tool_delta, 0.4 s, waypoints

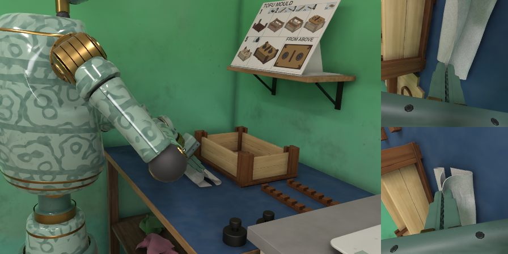R 43 426 1176, 63 71 31, -64 70 -32, 2. L -44 423 1353, 63 71 31, -64 70 -32, 2. Base. Camera 1307, 1 23 97, 100 -2 0

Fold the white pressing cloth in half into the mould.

R500540491486500500498 L500541491486500500499 B500500500
